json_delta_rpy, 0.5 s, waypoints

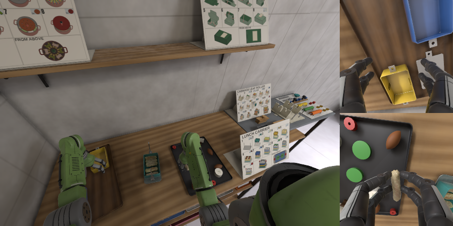R 445 -247 936, 0 0 -100, -12 99 0, 15, tips 18 -16 146, 18 15 146, -18 15 146, -18 -16 146. L 591 286 951, 0 0 -100, 16 99 0, 106, tips 18 62 147, 18 -61 147, -18 -61 147, -18 61 147. Base. Camera 113 -27 1688, 72 -25 -64, -32 -95 0

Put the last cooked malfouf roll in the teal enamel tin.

{"right": {"position": {"x": 73.9, "y": 61.8, "z": 13.1}, "rotation": {"roll": 0.2, "pitch": 0.1, "yaw": 33.4}, "grip": 0.00, "thumb": {"thumb_x": 0.0, "thumb_y": 3.6, "thumb_z": -0.6}, "index": {"index_x": 0.0, "index_y": -5.4, "index_z": -2.0}, "middle": {"middle_x": 0.0, "middle_y": -5.6, "middle_z": -1.8}, "ring": {"ring_x": 0.0, "ring_y": 5.5, "ring_z": -1.8}}, "left": {"position": {"x": 1.0, "y": -0.2, "z": -0.7}, "index": {"index_x": 0.0, "index_y": 0.3, "index_z": -0.1}, "middle": {"middle_x": 0.0, "middle_y": -0.3, "middle_z": -0.1}, "ring": {"ring_x": 0.0, "ring_y": -0.1, "ring_z": 0.0}}, "base": {"forward": -0.1, "left": -0.1, "turn_left": 0.0}}
